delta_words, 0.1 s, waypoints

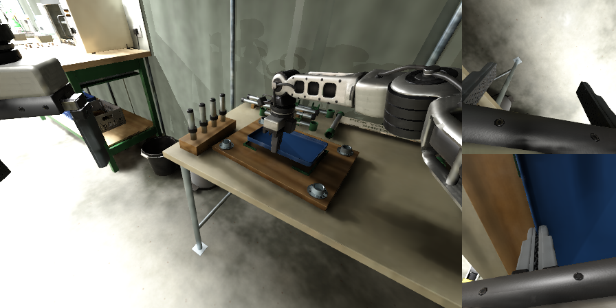R 146 363 516, -1 100 -1, 66 1 75, 2. L -236 161 194, 0 100 0, -97 0 -23, 110. Base. Camera 425, 0 60 80, 100 0 0

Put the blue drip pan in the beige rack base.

R down 18 tipaway 1 close 2 L right 0 B500500501
